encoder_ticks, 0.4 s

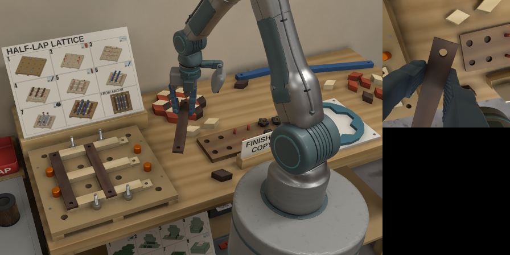R joints -12 25 118 -2 36 -138, 487 93 186, 0 -2 -100, -48 -88 2, 31. Torso joints 298. Base. Camera -657 631 1077, 72 -34 -60, -41 -91 2
1911,2336,3394,2030,2463,479,31,298,0,0,2048

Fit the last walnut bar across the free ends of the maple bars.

1788,2439,3232,2042,2517,380,0,298,0,0,2048
